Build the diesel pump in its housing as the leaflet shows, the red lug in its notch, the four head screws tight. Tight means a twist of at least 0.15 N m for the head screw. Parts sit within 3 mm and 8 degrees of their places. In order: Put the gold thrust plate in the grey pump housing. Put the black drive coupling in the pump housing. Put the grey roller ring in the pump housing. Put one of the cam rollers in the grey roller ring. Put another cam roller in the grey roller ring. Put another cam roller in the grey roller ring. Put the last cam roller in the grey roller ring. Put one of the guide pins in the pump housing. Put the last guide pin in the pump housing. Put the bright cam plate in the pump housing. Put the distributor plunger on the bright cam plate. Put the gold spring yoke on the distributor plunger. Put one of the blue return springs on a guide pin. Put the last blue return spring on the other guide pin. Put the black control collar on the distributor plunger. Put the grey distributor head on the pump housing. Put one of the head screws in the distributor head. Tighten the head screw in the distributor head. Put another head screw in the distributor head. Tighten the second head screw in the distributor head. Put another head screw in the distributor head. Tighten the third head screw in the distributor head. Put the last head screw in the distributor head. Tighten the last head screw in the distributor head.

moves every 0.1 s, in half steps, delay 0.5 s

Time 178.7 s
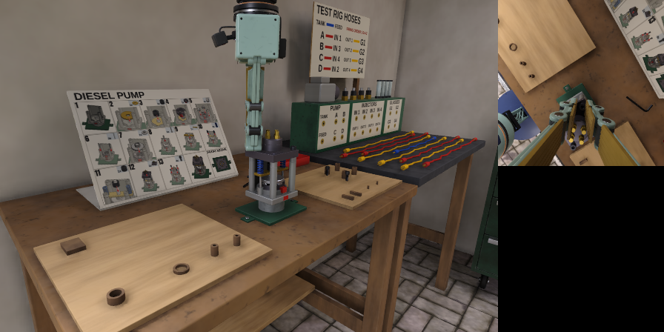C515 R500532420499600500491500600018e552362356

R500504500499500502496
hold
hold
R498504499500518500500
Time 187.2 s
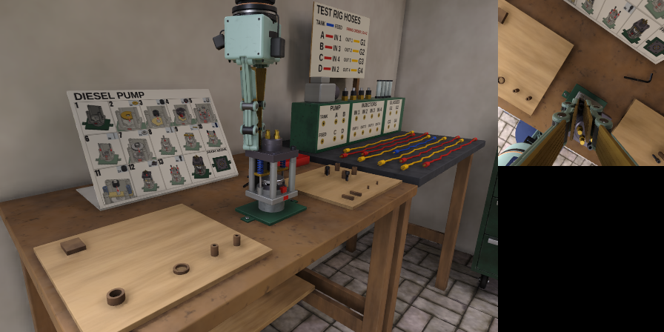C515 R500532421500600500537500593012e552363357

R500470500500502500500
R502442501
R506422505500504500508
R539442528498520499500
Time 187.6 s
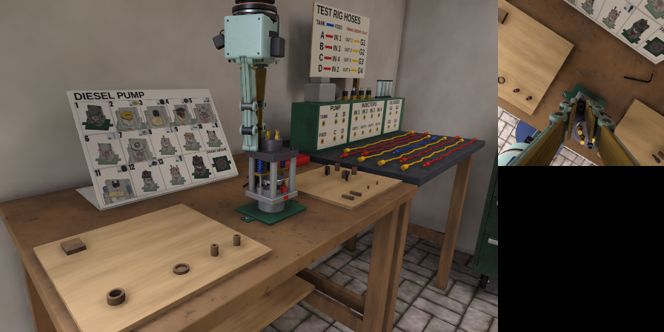C515 R500532421500600500537500593019e552363357

R578480556498542499500
R603514576498554499500
R609520574498556499500
R608526576501556498500
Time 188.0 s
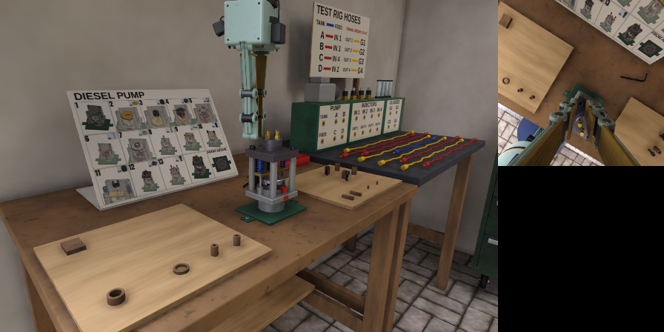C515 R500523421500600500538500592019e555361353

R607532577502556497500
R607536574504556495500
R605540576502556494500
R605544573502554494500
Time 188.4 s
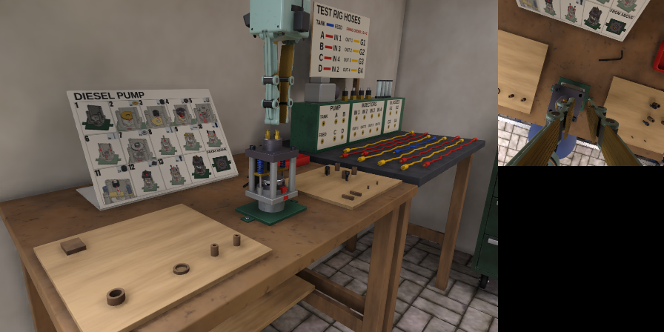C515 R516519433499600499564501576027e563359354

R603550572504554495500
R599560569504552495500
R593568567504546495500
R575574554504530495500
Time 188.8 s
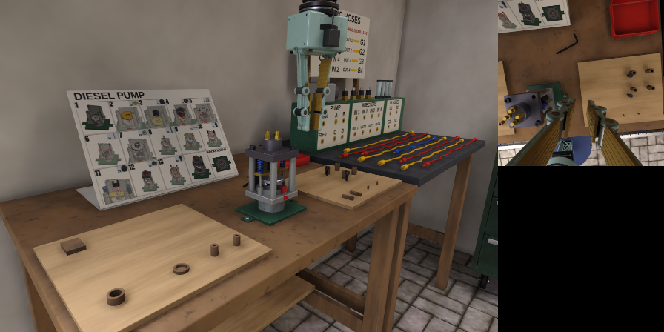C515 R539526448498600499590502544027e570362366

R556574538
R534562522
R516546512
R506524502
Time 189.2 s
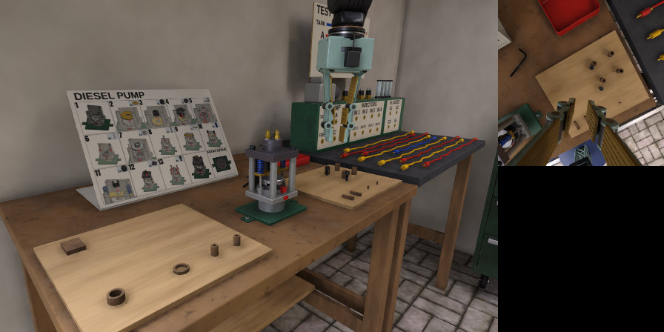C515 R558535462498600498599502511027e578368381

hold
hold
hold
R500514500
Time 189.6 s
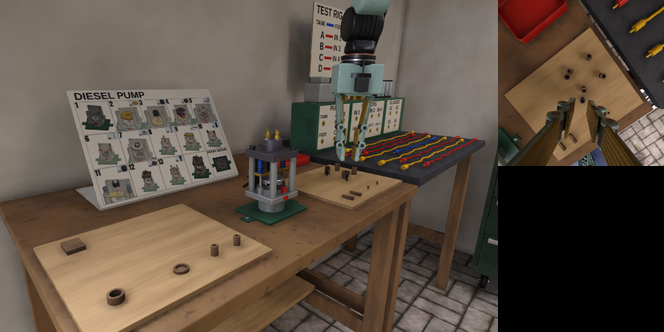C515 R570551471499600498600501498027e582377395

R500528500
R499536502
R500534500
R500526500
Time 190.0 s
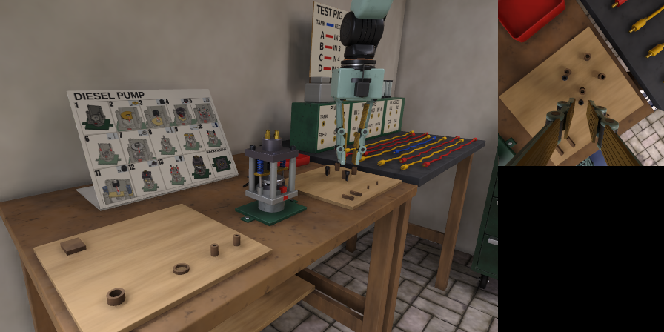C515 R571553471500600500600500498027e582378396

R500518500
R500508500
hold
hold
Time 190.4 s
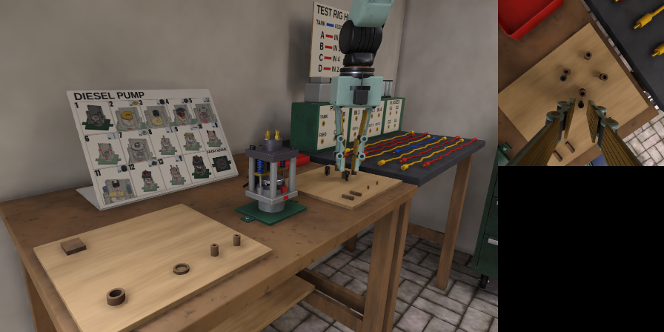C515 R571558471500600499600500498027e581380400

R500498500500500500473
hold
hold
hold
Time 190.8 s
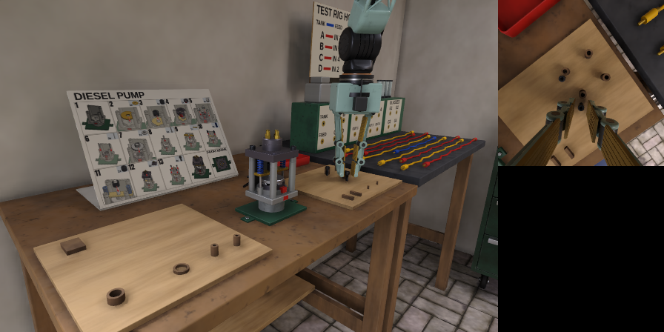C515 R571562471500600500600500498027e581382402

hold
hold
hold
hold
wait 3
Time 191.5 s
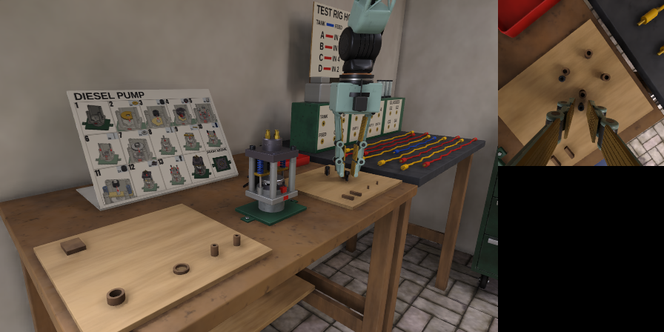C515 R571562471500600500600500498024e581382402

hold
R500480500
R497456498
R479426485
R455410470
R429408454
